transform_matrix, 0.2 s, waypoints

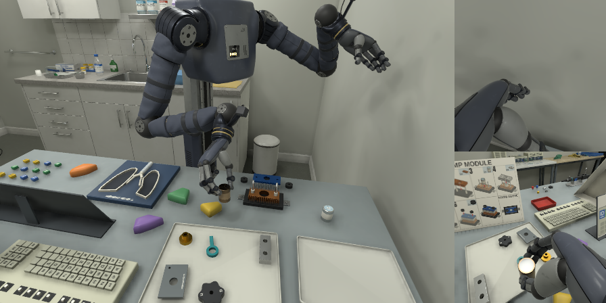R 384 -351 143, 60 -12 -79, -20 -98 0, 26, tips 15 27 124, 24 69 125, 6 68 125, -10 43 56, -22 42 51. L 531 183 420, 60 -45 -66, -50 -86 13, 96, tips 15 12 123, 21 -106 124, 4 -106 125, -13 -107 122, -28 -104 102. Base. Camera 758 -741 535, -60 65 -46, 73 68 0
right matrix: 0.773 -0.202 0.602 0.384 -0.161 -0.979 -0.122 -0.351 0.614 -0.003 -0.789 0.143; gripper: 0.026; thumb: 0.015 0.027 0.124; index: 0.024 0.069 0.125; middle: 0.006 0.068 0.125; ring: -0.010 0.043 0.056; little: -0.022 0.042 0.051
left matrix: 0.628 -0.500 0.597 0.531 -0.253 -0.856 -0.450 0.183 0.736 0.131 -0.664 0.420; gripper: 0.096; thumb: 0.015 0.012 0.123; index: 0.021 -0.106 0.124; middle: 0.004 -0.106 0.125; ring: -0.013 -0.107 0.122; little: -0.028 -0.104 0.102
base: 0.000 0.000 0.000

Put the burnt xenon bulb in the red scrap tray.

right matrix: 0.768 -0.227 0.598 0.381 -0.181 -0.974 -0.137 -0.405 0.614 -0.003 -0.789 0.145; gripper: 0.011; thumb: 0.016 0.037 0.121; index: 0.023 0.064 0.124; middle: 0.006 0.065 0.124; ring: -0.010 0.043 0.055; little: -0.021 0.042 0.051
left matrix: 0.628 -0.499 0.597 0.531 -0.254 -0.856 -0.450 0.183 0.736 0.131 -0.664 0.420
